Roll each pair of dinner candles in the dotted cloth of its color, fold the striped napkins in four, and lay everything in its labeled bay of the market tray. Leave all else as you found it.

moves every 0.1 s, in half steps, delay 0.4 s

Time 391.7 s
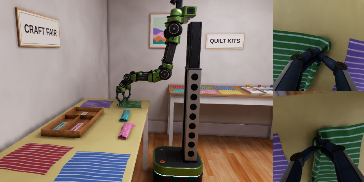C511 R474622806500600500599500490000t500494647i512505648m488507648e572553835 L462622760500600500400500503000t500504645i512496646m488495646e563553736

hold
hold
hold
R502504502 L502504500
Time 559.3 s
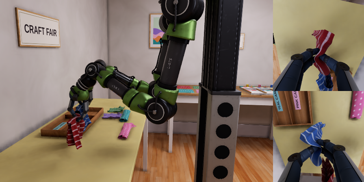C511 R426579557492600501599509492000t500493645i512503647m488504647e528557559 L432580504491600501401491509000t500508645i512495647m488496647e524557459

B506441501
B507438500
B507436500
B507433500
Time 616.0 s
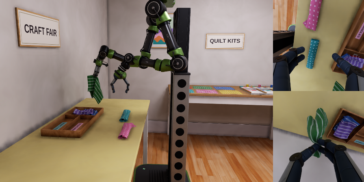C511 R410557738467594500522508403000t500495646i512506647m488505647e514529737 L470574645500600500400500493073t500546646i512456646m488456646e569523616

R504500502498504500500
R502498500
hold
hold
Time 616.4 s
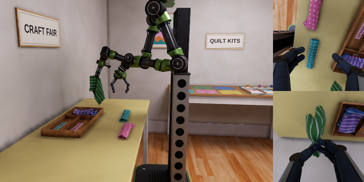C511 R413558741463593503504504400000t500495646i512506647m488505647e516530737 L470574645500600500400500493073t500546646i512456646m488456646e569523616

R511502507493514505500
R518506512487526508500
R524510513481536512500
R523510511479540513500
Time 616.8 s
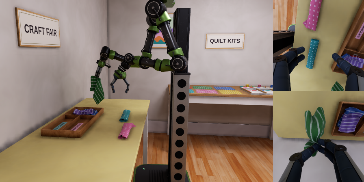C511 R413558741463593502503504400000t500495646i512506647m488505647e516530737 L470574645500600500400500493073t500546646i512456646m488456646e569523617

R523510507479540513500
R523510507479540511500
R523510505479540511500
R523510505479540511500
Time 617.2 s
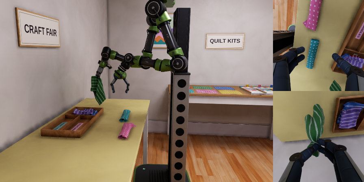C511 R415560743459591501488495401000t500495646i512506647m488505647e518530738 L470574645500600500400500493073t500546646i512456646m488456646e569523616

R523510503477540513500
R523508503477540513500
R522508501479540513500
R522510501479540511500
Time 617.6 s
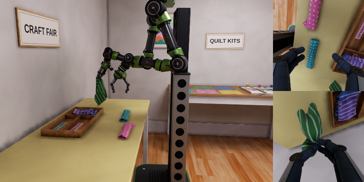C511 R419562744453588500465481408000t500495646i512506647m488505647e521531739 L470574645500600500400500493073t500546646i512456646m488456646e569523617

R520510502479540511500
R520508502477538511500
R520508500477538509500
R518506500475538507500
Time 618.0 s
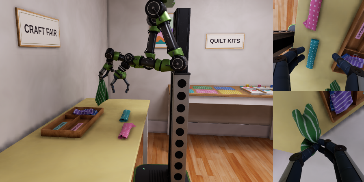C511 R422563744446584501446467422000t500495646i512506647m488505647e525532740 L470574645500600500400500493073t500546646i512456646m488456646e569523617

R516506498474538505500
R516504498472538503500
R516506498472538503500
R514504496472538503500
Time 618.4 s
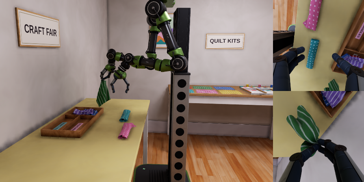C511 R425565744442581503431453445000t500495646i512506647m488505647e529532740 L470574645500600500400500493073t500546646i512456646m488456646e569523617

R514504496472536503500
R514504496472536501500
R514504498474534501500
R512504499478530503500
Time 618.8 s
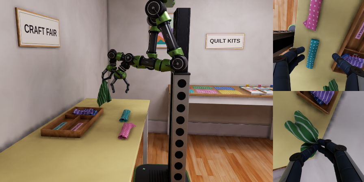C511 R428566744440580504423444471000t500495646i512506647m488504647e531532741 L470574645500600500400500493073t500546646i512456646m488456646e569523617

R508502497482522502500
R506500497488514501500
R504500500494508501500
hold
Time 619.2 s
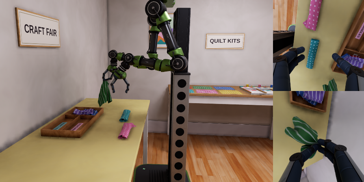C511 R430567744440580504420440496000t500495645i512506647m488504647e533532741 L470574645500600500400500493073t500546646i512456646m488456646e569523617

hold
hold
hold
hold
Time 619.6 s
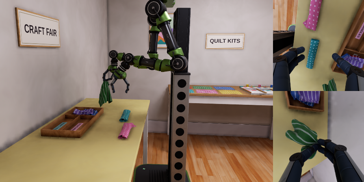C511 R430567743440580504420440504000t500495645i512506647m488504647e533532741 L470574645500600500400500493073t500546646i512456646m488456646e569523617

R502498498
hold
hold
hold
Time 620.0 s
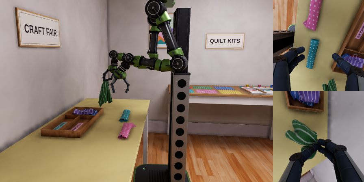C511 R430568743440580504420440505000t500495645i512506647m488504647e533532741 L470574645500600500400500493073t500546646i512456646m488456646e569523617

hold
hold
hold
hold
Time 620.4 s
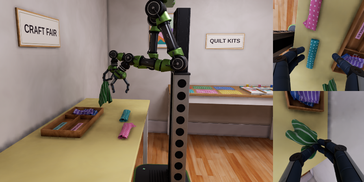C511 R430567743440580504420440505000t500495645i512506647m488504647e533532741 L470574645500600500400500493073t500546646i512456646m488456646e569523617

hold
hold
hold
R503506508500500498500
R504514516500500496500
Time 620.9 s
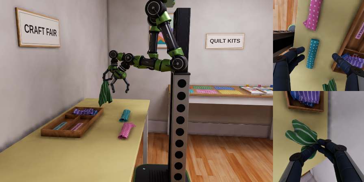C511 R430567743440580504420440505000t500495645i512506647m488504647e533532741 L470574645500600500400500493073t500546646i512456646m488456646e569523617

R505526528499500492500
R504534538499500490500
R505538544499502488500
R505540546499500488500
R505538546499500488500
R505538546501500488500
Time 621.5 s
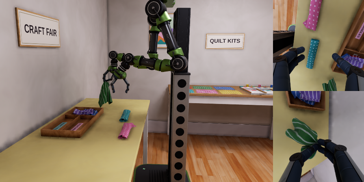C511 R430570745442581504419442505000t500495645i512506647m488504647e533532741 L470574645500600500400500493073t500546646i512456646m488456646e569523617

R505536546501500490500
R508536547501500490500
R508536549499502490500
R508536549499502490500
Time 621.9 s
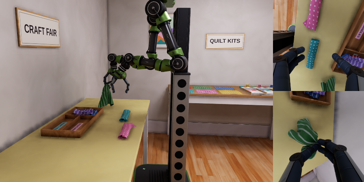C511 R431577753448585503415448505000t500495645i512506647m488504647e530532742 L470574645500600500400500493073t500546646i512456646m488456646e569523617

R506536550501500492500
R506534550501500492500
R506534548501500490500
R508534547499500490500
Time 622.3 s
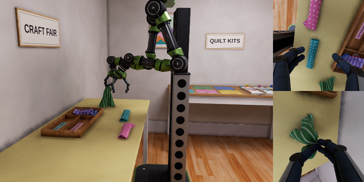C511 R432583761453588503412453505000t500495645i512506647m488504647e527532743 L470574645500600500400500493073t500546646i512456646m488456646e569523617

R508534547499500492500
R508534549499500492500
R508534549
R508532549502500496500
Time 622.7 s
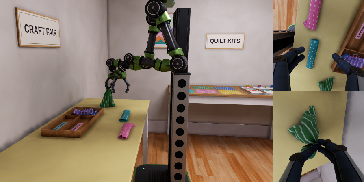C511 R433591771459591502409459506000t500495645i512506647m488505647e521531746 L470574645500600500400500493073t500546646i512456646m488456646e569523617

R510534549502500496500
R508532549
R508534549500502496500
R508534549500502496500
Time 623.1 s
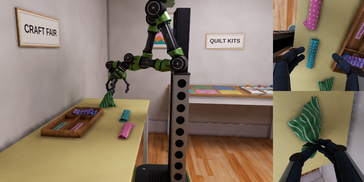C511 R434596779463593502407463506000t500495645i512506647m488505647e518530748 L470574645500600500400500493073t500546646i512456646m488456646e569523617

R508532549
R510532549502500496500
R510532549
R510532547502500496500
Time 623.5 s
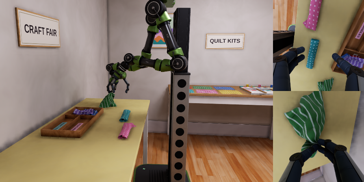C511 R435603788465594502406465506000t500495645i512506647m488505647e514529752 L470574646500600500400500493073t500546646i512456646m488456646e569523617

R507530545
R507526539500500498500
R506520530500500498500
R504512520
